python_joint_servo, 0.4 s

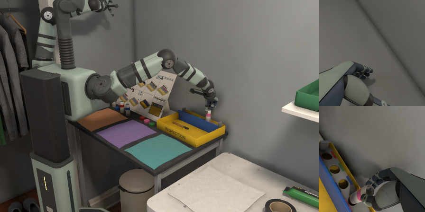R joints 136 43 -17 76 -14 -22 -34, 550 -510 115, 0 11 -99, 100 -5 0, 17, tips 13 25 104, 20 55 104, 5 56 105, -8 36 47. L joints 169 2 51 77 76 8 9, 546 137 630, 79 18 -58, -44 -49 -75, 80, tips 12 7 104, 18 -85 106, 3 -86 105, -11 -86 102. Torso joints 732. Base. Camera -872 -1075 757, 79 49 -38, 53 -85 0
right.servo_j([2.377, 0.756, -0.288, 1.325, -0.237, -0.389, -0.594])
right.gripper.move(0.017)
right.move_thumb(0.013, 0.025, 0.104)
right.move_index(0.020, 0.055, 0.104)
right.move_middle(0.005, 0.056, 0.105)
right.move_ring(-0.008, 0.036, 0.047)
left.servo_j([2.945, 0.037, 0.898, 1.350, 1.325, 0.133, 0.156])
left.gripper.move(0.080)
left.move_thumb(0.012, 0.007, 0.104)
left.move_index(0.018, -0.085, 0.106)
left.move_middle(0.003, -0.086, 0.105)
left.move_ring(-0.011, -0.086, 0.102)
torso.move(0.732)
base.move(0.000, 0.000, 0.000)

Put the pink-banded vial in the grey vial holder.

right.servo_j([2.357, 0.761, -0.282, 1.322, -0.243, -0.375, -0.598])
right.gripper.move(0.003)
right.move_thumb(0.013, 0.034, 0.102)
right.move_index(0.020, 0.051, 0.104)
right.move_middle(0.005, 0.050, 0.103)
left.move_index(0.018, -0.085, 0.105)
left.move_ring(-0.011, -0.087, 0.102)
